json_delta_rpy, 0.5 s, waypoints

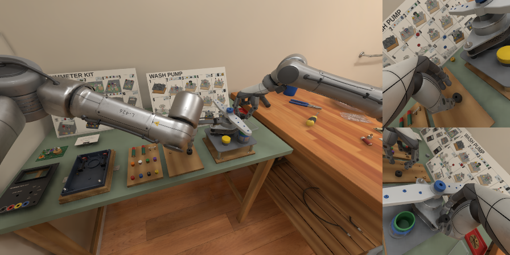R 631 -323 139, 0 0 -100, 69 72 0, 14, tips 16 35 134, 26 64 134, 6 66 135, -11 47 60. L 565 -81 80, 0 0 -100, -100 7 0, 29, tips 15 -28 134, 25 -73 136, 7 -73 135, -11 -43 71. Base. Camera 142 -17 461, 80 -13 -59, -16 -99 0

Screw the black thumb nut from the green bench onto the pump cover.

{"right": {"position": {"x": -0.2, "y": 0.6, "z": -5.3}, "rotation": {"roll": -0.4, "pitch": 0.1, "yaw": -34.7}, "grip": 0.01, "thumb": {"thumb_x": 0.9, "thumb_y": 18.8, "thumb_z": -6.7}, "index": {"index_x": -1.6, "index_y": -7.5, "index_z": -2.7}, "middle": {"middle_x": -0.2, "middle_y": -10.5, "middle_z": -4.8}, "ring": {"ring_x": 0.0, "ring_y": 0.1, "ring_z": 0.0}}, "left": {"position": {"x": 0.2, "y": 0.2, "z": -0.1}, "thumb": {"thumb_x": -0.2, "thumb_y": -0.2, "thumb_z": -0.1}, "index": {"index_x": 0.0, "index_y": -0.2, "index_z": 0.0}, "middle": {"middle_x": 0.0, "middle_y": -0.2, "middle_z": 0.1}, "ring": {"ring_x": 0.0, "ring_y": -0.4, "ring_z": -0.5}}}
